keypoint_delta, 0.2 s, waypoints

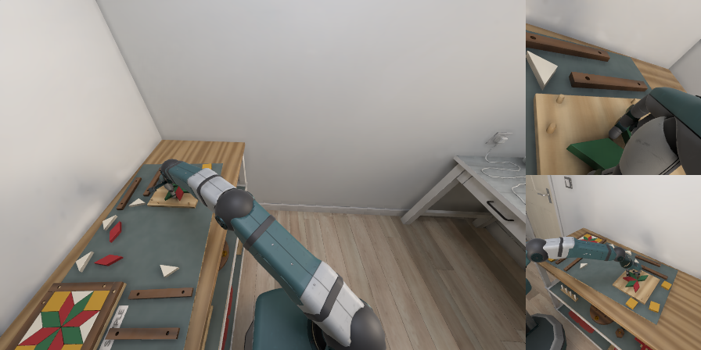R -431 639 526, -9 99 -7, -66 -1 75, 29, tips 15 16 125, 15 77 126, 6 43 70. Base. Camera 680, 0 71 71, 100 0 0

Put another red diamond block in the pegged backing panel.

R500500500503500497497500503t501498500i500501500m500500504 B500500500
